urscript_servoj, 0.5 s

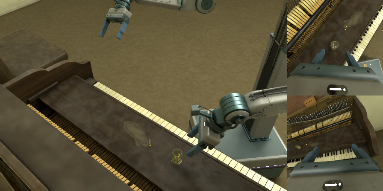R joints 27 -10 77 34 -71 -36, 723 -9 1012, 45 66 -60, 66 -70 -27, 110. L joints -16 50 96 55 -49 -14, 469 516 886, 48 -13 -87, -26 -97 0, 68. Torso joints 919. Camera 646 1032 1599, -4 -73 -68, -100 9 -3
servoj([0.4759, -0.1784, 1.3368, 0.5855, -1.2399, -0.6211]) # right
rq_move(0) # right
servoj([-0.2749, 0.8663, 1.6674, 0.9672, -0.8488, -0.2388]) # left
rq_move(98) # left
set_torso([0.919])

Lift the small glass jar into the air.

servoj([0.4727, -0.2246, 1.0954, 0.9934, -1.0409, -1.1628]) # right
rq_move(93) # right
servoj([-0.2507, 0.8300, 1.6369, 0.9525, -0.8527, -0.2704]) # left
